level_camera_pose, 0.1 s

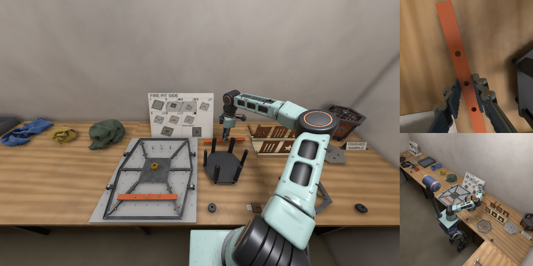R 159 603 595, 1 100 0, 9 0 -100, 24. Base. Camera 1512, 0 69 73, 100 0 0
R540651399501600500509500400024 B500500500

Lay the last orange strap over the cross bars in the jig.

R527645397501600499508499400000
